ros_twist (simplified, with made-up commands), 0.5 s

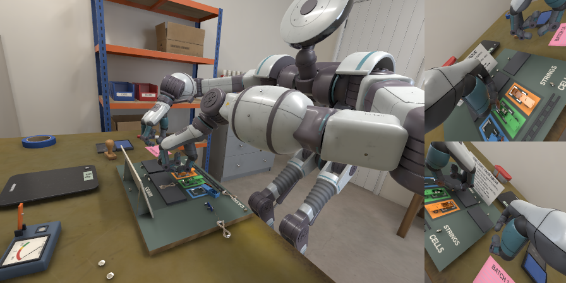R 679 -234 72, 0 0 -100, 91 42 0, 3, tips 24 41 133, 27 75 136, 9 54 93. L 678 -19 49, -2 -1 -100, -91 42 1, 0, tips 24 -47 133, 27 -67 136, 9 -56 79. Base. Camera 918 526 357, -53 -79 -31, -84 53 9

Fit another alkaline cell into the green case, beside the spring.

right_twist: {linear: {x: 0.000, y: 0.000, z: 0.000}, angular: {x: 0.00, y: 0.00, z: 0.00}}
right_gripper: {position: 0.003}
right_thumb: {thumb_x: 0.000, thumb_y: 0.000, thumb_z: 0.000}
right_index: {index_x: 0.000, index_y: 0.000, index_z: 0.000}
right_middle: {middle_x: 0.000, middle_y: 0.000, middle_z: 0.000}
left_twist: {linear: {x: -0.081, y: 0.030, z: -0.017}, angular: {x: 0.07, y: 0.22, z: 0.89}}
left_gripper: {position: 0.000}
left_thumb: {thumb_x: 0.000, thumb_y: 0.000, thumb_z: 0.000}
left_index: {index_x: 0.000, index_y: 0.000, index_z: 0.000}
left_middle: {middle_x: 0.000, middle_y: 0.000, middle_z: 0.000}
cmd_vel: {linear: {x: 0.000, y: 0.000}, angular: {z: 0.000}}
